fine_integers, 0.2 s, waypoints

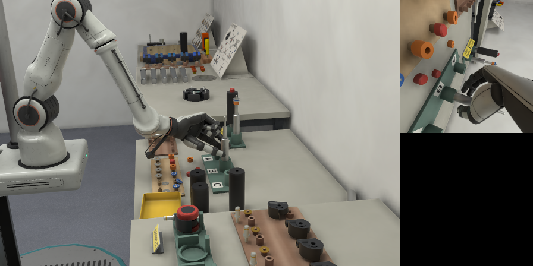R 672 -38 89, 83 -33 -46, 37 93 1, 38, tips 21 37 177, 34 96 178, 9 96 178, -14 58 92, -31 57 82. Base. Camera 428 -1482 701, 11 93 -35, 99 -12 -3
67153,-3802,8854,3933,20154,-2287,3817,2071,3685,17664,3402,9627,17777,858,9636,17792,-1419,5824,9204,-3058,5651,8237,0,0,0

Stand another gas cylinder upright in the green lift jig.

67020,-3716,8869,3933,20155,-2287,3820,2089,3674,17667,3403,9672,17777,859,9622,17796,-1419,5724,9404,-3058,5551,8437,-11,25,2
